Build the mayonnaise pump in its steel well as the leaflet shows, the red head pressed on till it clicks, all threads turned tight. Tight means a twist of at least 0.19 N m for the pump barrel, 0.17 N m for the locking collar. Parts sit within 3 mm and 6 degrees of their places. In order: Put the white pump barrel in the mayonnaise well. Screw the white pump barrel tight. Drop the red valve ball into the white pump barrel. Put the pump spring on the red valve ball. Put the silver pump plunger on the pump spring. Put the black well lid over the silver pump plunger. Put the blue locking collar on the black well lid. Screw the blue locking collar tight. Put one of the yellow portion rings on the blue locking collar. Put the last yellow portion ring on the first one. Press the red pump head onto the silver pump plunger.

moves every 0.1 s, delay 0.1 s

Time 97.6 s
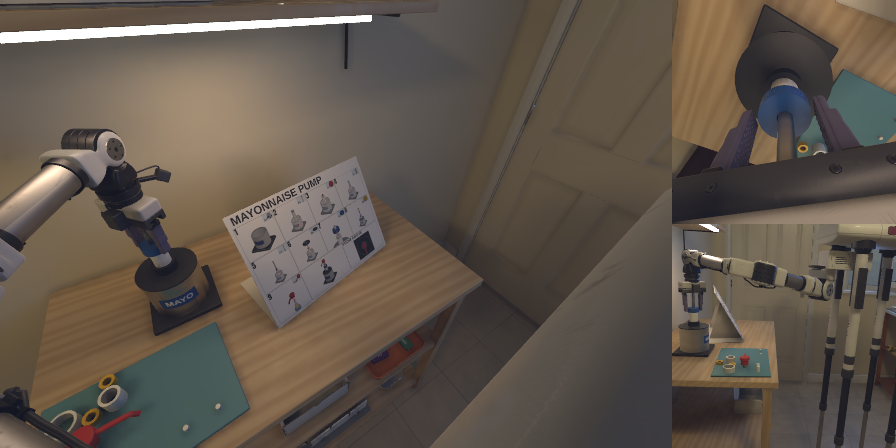C541 R398611359499600499600501499059e405563270

R501499500500446500500
R500500500500447500500
R500500500500448500500
R500499500500452500500
R500499500500459501500
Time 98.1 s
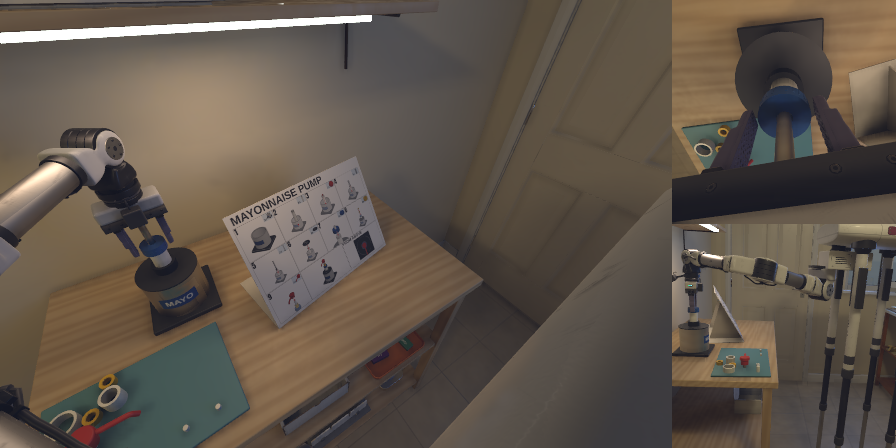C541 R398611359500600499566501575059e406560269

R500500500500476500500
R500500500500492500500
hold
hold
R500500500500500500479
hold
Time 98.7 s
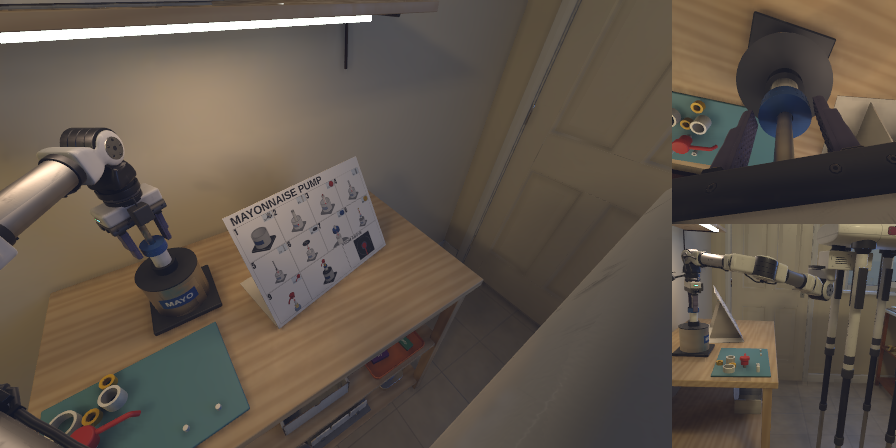C541 R398611359500600499548501588059e406559269

hold
hold
hold
hold
R500500499500503500500
